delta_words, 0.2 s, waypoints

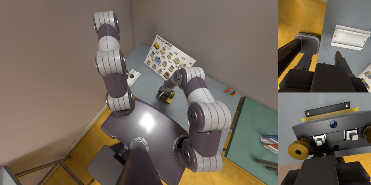R 206 840 314, 0 100 0, 82 0 -57, 13. L -131 764 426, 0 100 1, 57 -1 82, 66. Base. Camera 913, 0 92 38, 100 0 0

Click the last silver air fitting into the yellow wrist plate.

R right 0 tipaway 0 open 15 L right 0 tipaway 0 B500500500
